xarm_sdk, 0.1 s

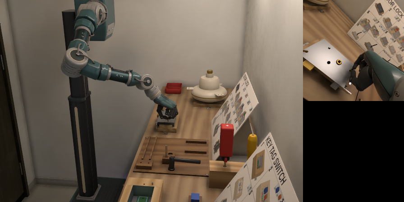R 454 -313 49, 1 0 -100, 99 14 1, 0, tips 17 38 107, 19 56 108, 6 45 62, -10 43 56, -22 42 51. Base. Camera 611 -1783 693, -15 93 -35, 99 15 -2
arm.set_servo_cartesian([453.6, -313.2, 49.3, 179.7, 0.0, 98.2])
arm.set_gripper_position(0)
arm.move_thumb(17.1, 38.4, 106.8)
arm.move_index(18.5, 56.3, 108.0)
arm.move_middle(6.2, 45.4, 62.4)
arm.move_ring(-9.9, 43.0, 56.3)
arm.move_little(-22.2, 42.0, 51.1)
base.move(0.0, 0.0, 0.0)

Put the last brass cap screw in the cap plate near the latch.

arm.set_servo_cartesian([452.8, -313.6, 46.6, 179.7, 0.0, 98.1])
arm.set_gripper_position(1)
arm.move_thumb(18.4, 43.1, 103.8)
arm.move_index(19.4, 50.9, 105.1)
arm.move_ring(-10.0, 42.8, 56.6)
arm.move_little(-21.7, 41.6, 51.4)
base.move(0.1, 0.0, 0.0)
